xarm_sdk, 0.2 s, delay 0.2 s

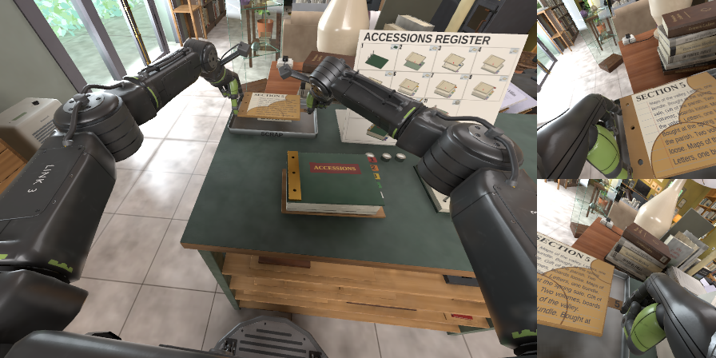R 728 -49 57, 19 10 -98, 97 -20 16, 0, tips 21 44 80, 16 56 127, 6 44 75, -10 40 66, -20 34 61. L 749 177 60, 3 -33 -94, -99 -16 2, 56, tips -4 -1 122, 11 -101 124, 6 -44 71, -10 -40 63, -21 -39 57. Base. Head 7 49. Camera 103 10 434, 65 8 -75, 12 -99 0
right.set_servo_cartesian([727.6, -49.4, 56.5, 170.6, -7.8, 79.4])
right.set_gripper_position(0)
right.move_thumb(21.1, 44.1, 80.2)
right.move_index(15.9, 55.6, 126.6)
right.move_middle(6.0, 43.6, 74.6)
right.move_ring(-10.3, 39.9, 65.9)
right.move_little(-20.5, 34.3, 60.8)
left.set_servo_cartesian([749.1, 177.4, 60.1, 178.9, -19.2, -80.7])
left.set_gripper_position(497)
left.move_thumb(-3.5, -1.1, 121.5)
left.move_index(10.7, -100.6, 124.0)
left.move_middle(6.0, -43.8, 71.3)
left.move_ring(-9.6, -39.9, 63.2)
left.move_little(-21.2, -39.4, 56.7)
base.move(0.0, 0.0, 0.0)
head.move(6.9, 48.8)

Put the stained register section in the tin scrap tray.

right.set_servo_cartesian([717.4, -35.9, 36.3, 169.8, -8.1, 80.5])
right.move_thumb(21.0, 43.9, 79.9)
right.move_index(17.0, 47.8, 124.8)
right.move_middle(5.8, 43.1, 74.0)
right.move_ring(-10.1, 40.1, 66.3)
right.move_little(-20.2, 34.2, 60.8)
left.set_servo_cartesian([742.9, 161.3, 38.4, 179.3, -20.7, -81.8])
left.set_gripper_position(466)
left.move_thumb(15.0, -1.3, 124.5)
left.move_index(14.8, -94.3, 126.0)
left.move_middle(6.0, -43.7, 71.4)
left.move_ring(-9.6, -40.0, 63.1)
left.move_little(-21.0, -39.4, 56.5)
base.move(0.0, -0.2, 0.0)
